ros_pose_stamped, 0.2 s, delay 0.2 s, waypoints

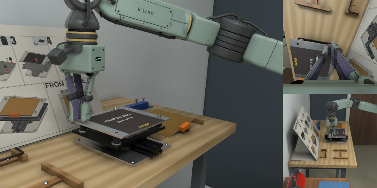R 435 612 85, 0 0 -100, 66 75 0, 6. Base. Camera -159 628 259, 95 -24 -21, -23 -97 5
pose: {position: {x: 0.4349, y: 0.6125, z: 0.0847}, orientation: {x: 0.350, y: 0.937, z: 0.000, w: 0.001}}
gripper: {position: 0.0064}
base: {forward: 0.0000, left: 0.0000, turn_left: 0.000}

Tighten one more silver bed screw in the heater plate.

pose: {position: {x: 0.4406, y: 0.6154, z: 0.0846}, orientation: {x: 0.754, y: 0.657, z: 0.000, w: 0.000}}
gripper: {position: 0.0000}
base: {forward: -0.0001, left: -0.0003, turn_left: 0.000}
